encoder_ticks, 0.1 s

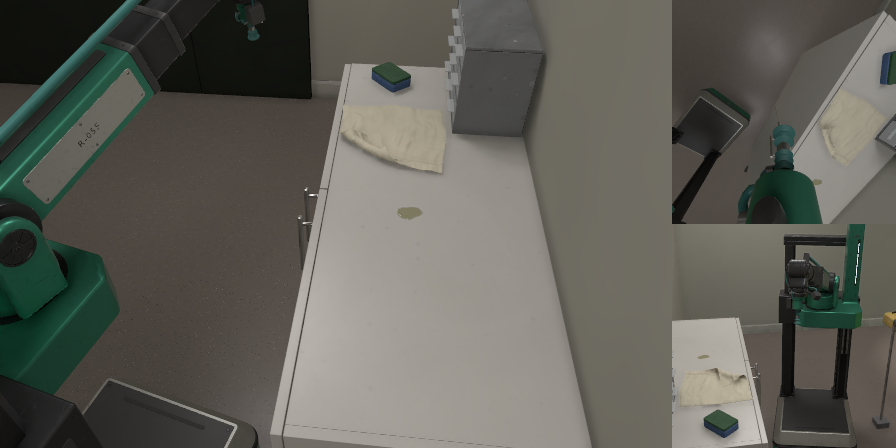R joints 11 108 65 100 3 -96 112, 693 -117 1078, 21 1 -98, 83 -54 17, 40. Torso joints 570. Camera -308 -678 1617, 67 25 -69, 35 -94 -1
2175,3274,65,100,2081,956,3322,40,570

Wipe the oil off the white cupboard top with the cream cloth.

2223,3254,63,98,2088,1042,3352,40,570
